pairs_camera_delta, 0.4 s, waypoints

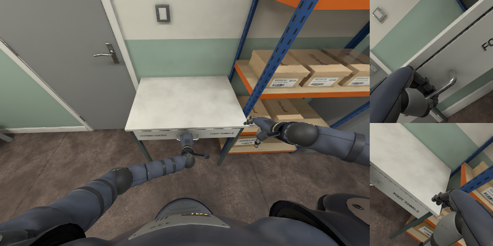R 313 50 580, -2 53 85, -12 -84 52, 96, tips 15 -12 123, 21 106 124, 4 106 125, -12 107 122, -28 101 104. L 26 110 825, -2 13 99, 1 99 -13, 0, tips 15 -41 123, 21 -50 124, 4 -48 122, -12 -50 121, -28 -56 109. Base. Head -5 52. Camera 1431, 0 -62 -79

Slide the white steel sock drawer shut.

R: position x=+0 y=+0 z=+0 thumb thumb_x=+0 thumb_y=+0 thumb_z=+0 index index_x=+0 index_y=+0 index_z=+0 middle middle_x=+0 middle_y=+0 middle_z=+0 ring ring_x=+0 ring_y=+0 ring_z=+0 little little_x=-1 little_y=+3 little_z=-2 | L: position x=+0 y=-5 z=+0 rotation rx=+0.0 ry=+0.0 rz=-0.3 thumb thumb_x=+4 thumb_y=-31 thumb_z=-17 index index_x=-1 index_y=+15 index_z=-8 middle middle_x=+0 middle_y=+2 middle_z=-1 ring ring_x=+1 ring_y=+4 ring_z=-2 little little_x=+1 little_y=+4 little_z=-1 | base forward=+0 left=+0 turn_left=+0.0 | head pan=+0.1 tilt=+0.0
